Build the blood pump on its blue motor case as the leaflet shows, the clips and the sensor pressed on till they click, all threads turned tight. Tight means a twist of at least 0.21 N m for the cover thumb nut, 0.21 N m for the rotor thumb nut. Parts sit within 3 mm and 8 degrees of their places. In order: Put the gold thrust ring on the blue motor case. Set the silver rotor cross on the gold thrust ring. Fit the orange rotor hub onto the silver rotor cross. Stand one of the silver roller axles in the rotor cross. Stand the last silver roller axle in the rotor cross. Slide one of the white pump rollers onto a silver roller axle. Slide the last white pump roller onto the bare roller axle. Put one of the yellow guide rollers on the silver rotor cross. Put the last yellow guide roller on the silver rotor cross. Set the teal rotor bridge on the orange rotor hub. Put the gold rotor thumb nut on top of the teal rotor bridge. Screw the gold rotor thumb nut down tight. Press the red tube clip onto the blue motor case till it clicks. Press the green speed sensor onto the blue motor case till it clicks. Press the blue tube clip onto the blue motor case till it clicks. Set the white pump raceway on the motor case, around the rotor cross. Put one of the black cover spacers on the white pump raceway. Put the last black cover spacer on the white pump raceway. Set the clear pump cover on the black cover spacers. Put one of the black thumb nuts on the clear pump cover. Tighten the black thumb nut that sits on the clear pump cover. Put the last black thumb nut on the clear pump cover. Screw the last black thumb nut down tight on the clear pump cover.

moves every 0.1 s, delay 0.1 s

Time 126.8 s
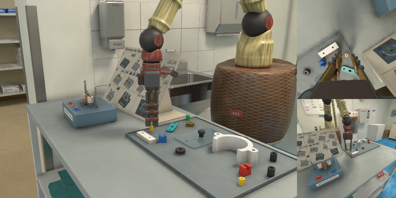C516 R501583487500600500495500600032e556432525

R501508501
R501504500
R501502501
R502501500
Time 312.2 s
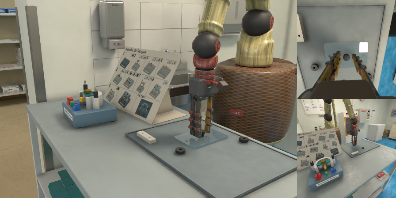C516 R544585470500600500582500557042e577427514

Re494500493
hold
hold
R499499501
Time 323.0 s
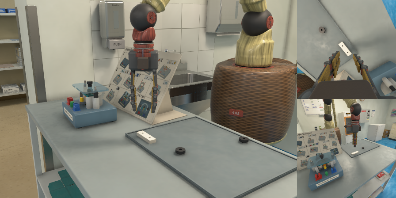C516 R497565468500600501400500501048e560429520

R538514463499481500500
R537514464500481499500
R535514466499482499500
R529513471499487499500
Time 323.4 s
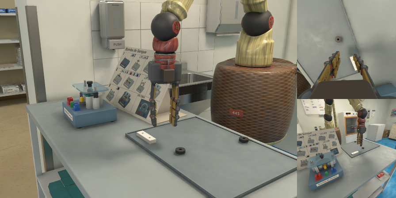C516 R512572453499600501404500474048e566432510

R522512478499492500500
R514509486
R509507493
R504505498
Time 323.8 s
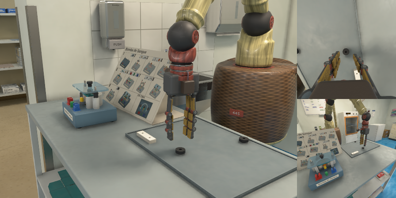C516 R522577443499600501408500461048e569436503

R501503501
hold
hold
hold
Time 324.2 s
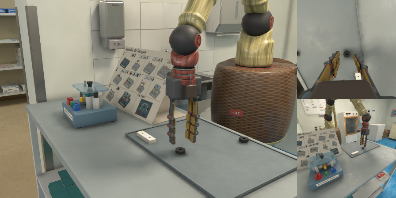C516 R523579442500600500408500461048e569437502

hold
hold
R498499502
hold
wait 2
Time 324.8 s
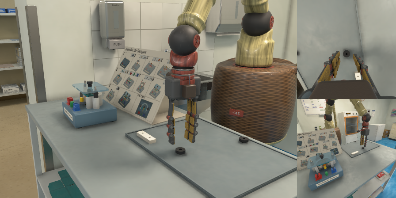C516 R523579442500600500408500461048e569437502

hold
R500498502
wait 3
R500502501500499500500
R500507501
R500513502
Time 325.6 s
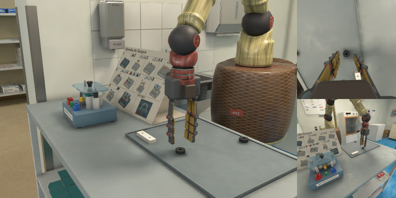C516 R523580442500600500408500461048e569437502

R500515502
R500514502
R500509501
R500505501
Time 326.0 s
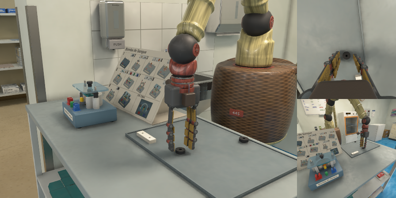C516 R522586442500600500408500460048e567441500

R501502502
R501501502
hold
hold
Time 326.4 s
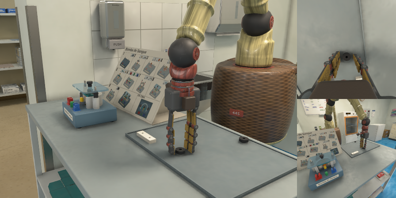C516 R523588442500600500408500460048e567442500

R499498501500500500469
hold
hold
hold
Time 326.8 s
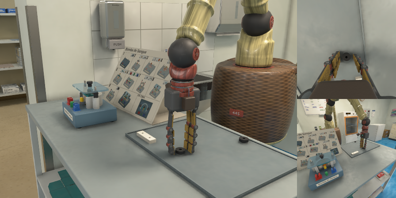C516 R522588442500600500408500460048e567442500

hold
hold
hold
hold
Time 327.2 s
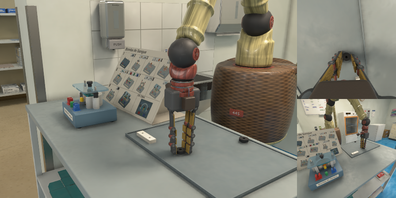C516 R522588442500600500408500460028e567442500

hold
hold
hold
hold
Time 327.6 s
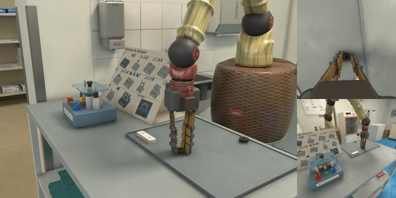C516 R522588442500600500408500460027e567442500

R499492503
R496486505499499500500
R487478514499495500500
R477475524500491499500
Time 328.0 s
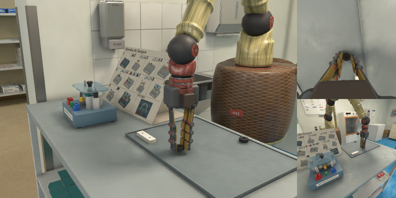C516 R521585443499600500409499459027e567441501

R467473532500486499500
R463475536501482500500
R461476538501480500500
R461477538501480501500
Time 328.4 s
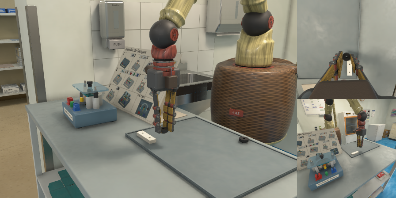C516 R508575456500600500419500441027e563435510

R460477538500480501500
R461477538500480501500
R461477538501480500500
R461477538501480500500
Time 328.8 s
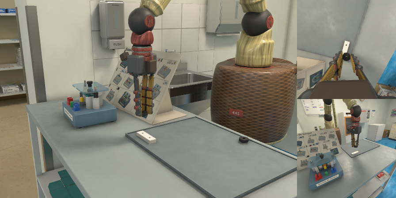C516 R492566471500600499439500421027e557430520

R461478538501480500500
R461477538500480501500
R462478538500480501500
R462477538500481501500
